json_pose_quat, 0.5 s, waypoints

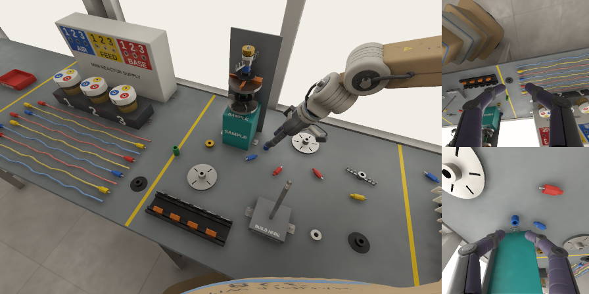R 465 -278 65, 32 26 -91, -63 78 0, 34, tips 0 -26 146, 0 25 147. L 337 309 269, 18 -18 -97, 71 70 0, 33, tips 0 25 146, 0 -25 147. Base. Head -14 52. Camera 93 -18 564, 60 -15 -79, -24 -97 0
{"right": {"position": [0.465, -0.278, 0.065], "rotation": [0.202, -0.325, 0.921, 0.072], "gripper": 0.034, "thumb": [0.000, -0.026, 0.146], "index": [0.000, 0.025, 0.147]}, "left": {"position": [0.337, 0.309, 0.269], "rotation": [0.121, 0.382, 0.915, -0.050], "gripper": 0.033, "thumb": [0.000, 0.025, 0.146], "index": [0.000, -0.025, 0.147]}, "base": [0.000, 0.000, 0.000], "head": [-0.245, 0.906]}

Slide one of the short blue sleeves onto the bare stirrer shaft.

{"right": {"position": [0.474, -0.273, 0.021], "rotation": [0.203, -0.322, 0.922, 0.069], "index": [0.000, 0.025, 0.146]}, "left": {"gripper": 0.034}, "head": [-0.246, 0.903]}
